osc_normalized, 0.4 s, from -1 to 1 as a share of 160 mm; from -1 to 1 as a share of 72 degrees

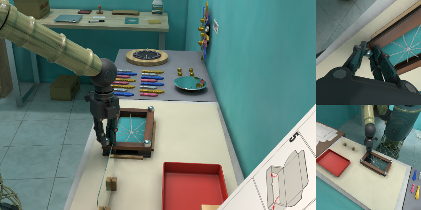R 694 -132 81, 1 0 -100, 80 60 0, 22. Base. Camera 866 -1093 694, 0 89 -45, 100 2 3

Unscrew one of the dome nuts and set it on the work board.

[0.003, -0.005, 0.001, -0.008, -0.001, 0.663, 0.71, 0.000, 0.000, 0.000]
